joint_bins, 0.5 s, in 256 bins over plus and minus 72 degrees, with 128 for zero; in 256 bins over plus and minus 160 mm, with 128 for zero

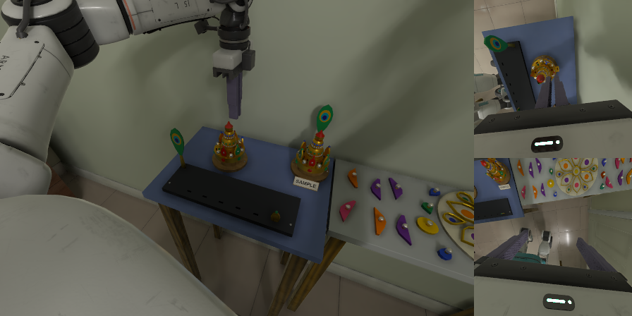R joints 155 25 -126 81 -35 102 -138, 404 -175 362, 0 0 -100, 0 -100 0, 128. L joints 113 51 -107 75 -77 95 -51, 531 373 134, 1 0 -100, 96 28 0, 8. Torso joints 216. Base. Head 38 43. Camera 135 52 438, 58 46 -68, 62 -78 0

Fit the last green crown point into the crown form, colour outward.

128 128 128 128 128 128 128 255 133 129 128 162 132 124 160 33 128 128 128 128 128 128
